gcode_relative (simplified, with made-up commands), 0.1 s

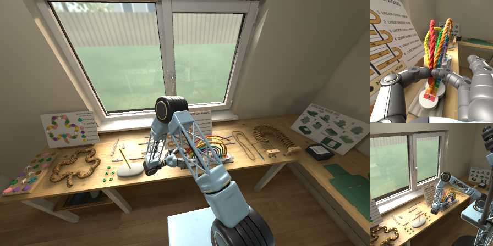R 569 67 132, 30 -95 -12, -95 -30 0, 0, tips 0 -13 157, 30 95 176, 0 10 161, -30 94 176. Base. Camera 24 187 905, 75 -14 -65, -19 -98 0

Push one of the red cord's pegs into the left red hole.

G91 G1 X-0.1 Y0.8 Z-7.4 A-1.5 B-0.5 C0.0 S0.0
